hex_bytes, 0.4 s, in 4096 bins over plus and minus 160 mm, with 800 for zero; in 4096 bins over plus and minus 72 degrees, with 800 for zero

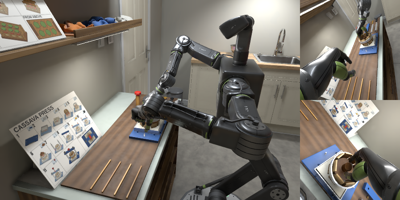R 0 579 1121, -1 100 0, -100 -1 -8, 23, tips 14 21 125, 15 73 126, 7 44 64, -10 42 56, -22 42 51. L -19 462 779, -9 97 24, 32 26 -91, 12, tips 15 -27 124, 15 -66 126, 7 -43 74, -10 -40 66, -21 -39 59. Base. Camera 699, 0 40 91, 100 0 0

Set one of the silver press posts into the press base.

80A7FB5C8800800800BC380D8087FF8008008008008038428017F08628077E982E8058027FD800800800DDA800800800800800800800800800800800800800800800800800800
